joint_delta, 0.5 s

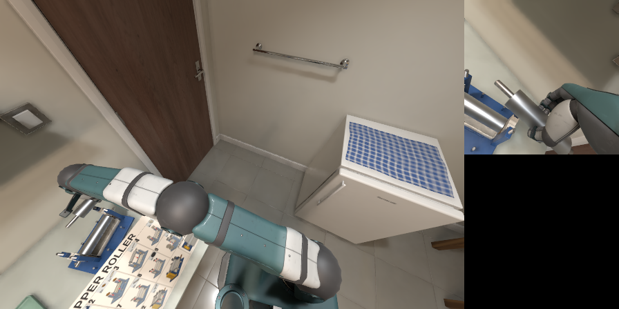R joints -85 56 53 33 1, 117 766 219, -1 2 -100, 11 99 2, 33, tips 15 24 124, 21 72 125, 4 72 125. Torso joints 660. Base. Camera 12 190 803, 59 13 -80, 21 -98 0

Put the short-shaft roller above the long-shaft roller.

R501498501500499485t505542481i499470489m501483493 B500500578
